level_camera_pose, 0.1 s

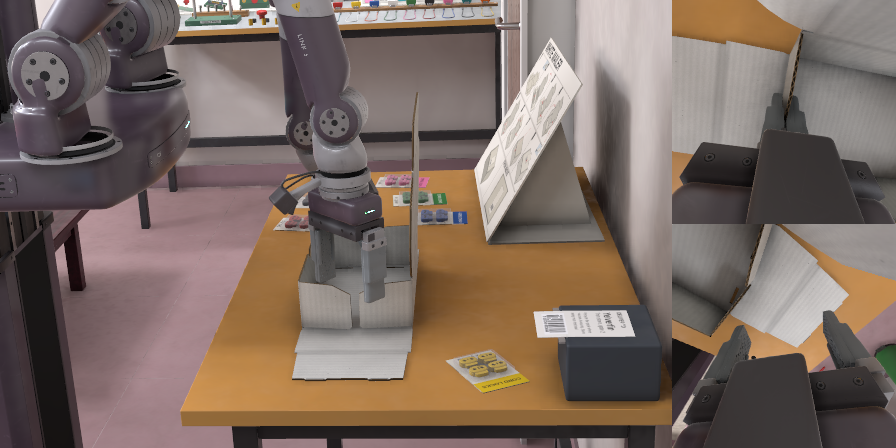R -12 549 1356, 0 100 2, 64 1 -77, 89. L 29 620 1655, 42 91 -4, -10 0 -100, 6. Base. Camera 652, -2 33 94, 100 5 0
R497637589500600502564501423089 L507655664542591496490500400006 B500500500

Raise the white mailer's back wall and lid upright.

R498641583500600504530504405092 L508657664542591496490500400000
